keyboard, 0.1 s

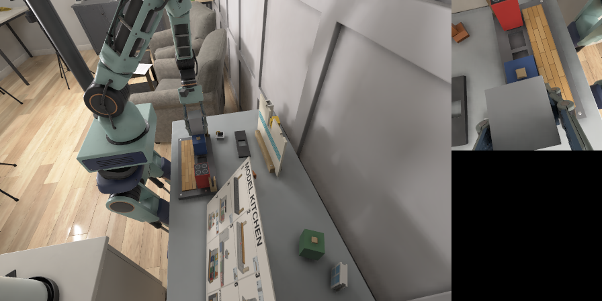R -157 587 674, 7 89 -44, -99 0 -16, 53. Base. Camera 698, -4 73 68, 100 5 0

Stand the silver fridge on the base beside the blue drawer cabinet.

> f1 z13
